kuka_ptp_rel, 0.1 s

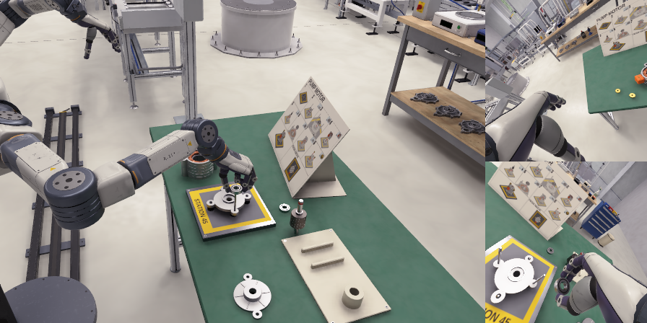R joints 70 91 -65 96 70 -64 37, 500 -593 1026, 0 0 -100, 89 -46 0, 29, tips 15 25 124, 24 69 125, 6 69 125, -10 41 57, -21 41 52. L joints 116 34 -79 110 83 -98 74, 495 86 1226, 0 0 -100, -100 0 0, 96, tips 15 12 123, 21 -106 124, 4 -106 125, -13 -107 122, -28 -104 102. Torso joints 692. Camera -127 -1220 1714, 60 58 -56, 71 -70 4

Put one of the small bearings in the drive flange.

R: PTP_REL {A1 -0.28, A2 -1.89, A3 0.37, A4 0.18, A5 0.80, A6 0.79, A7 -2.01}
R: GRIP(13.9)
R: SET_ring({ring_x 0.3, ring_y 1.7, ring_z -0.8})
L: PTP_REL {A1 0.03, A2 0.02, A3 0.02, A4 0.06, A5 0.03, A6 -0.03, A7 0.04}
